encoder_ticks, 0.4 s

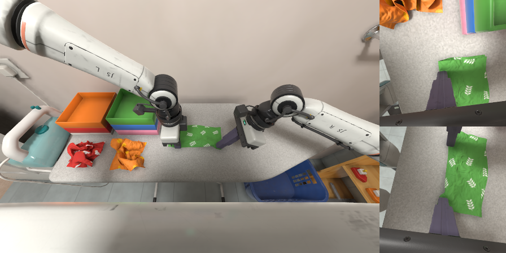R joints 50 54 -60 123 -99 77 152, 366 -119 897, 1 42 -91, 100 -1 0, 0. L joints 117 13 -129 113 -74 49 -5, 367 47 895, 0 -4 -100, 100 0 0, 0. Torso joints 384. Base. Head 0 55. Camera 142 0 1342, 57 0 -82, 0 -100 0
2621,2661,1369,3452,922,2923,3773,0,3378,2194,577,3333,1211,2608,1991,0,384,0,0,2048,2049,2673

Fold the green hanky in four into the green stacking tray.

2618,2659,1366,3450,919,2921,3772,0,3391,2199,559,3343,1216,2602,1983,0,384,0,0,2048,2048,2672
